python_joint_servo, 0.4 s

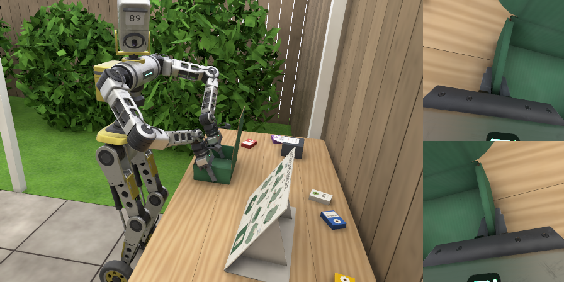R joints 55 37 -88 100 32 -66 72, 473 -133 25, 45 2 -89, 5 -100 0, 9. L joints 81 26 -123 101 41 -58 103, 458 111 22, 44 2 -90, 5 -100 1, 9. Torso joints 456. Base. Camera 743 -1380 749, -21 90 -39, 97 25 5
right.servo_j([0.956, 0.646, -1.534, 1.748, 0.561, -1.160, 1.257])
right.gripper.move(0.009)
left.servo_j([1.407, 0.456, -2.146, 1.759, 0.714, -1.008, 1.799])
left.gripper.move(0.009)
torso.move(0.456)
base.move(0.000, 0.000, 0.000)

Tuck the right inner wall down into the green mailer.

right.servo_j([0.935, 0.631, -1.545, 1.710, 0.538, -1.129, 1.263])
left.servo_j([1.396, 0.453, -2.150, 1.752, 0.688, -1.007, 1.814])
torso.move(0.454)
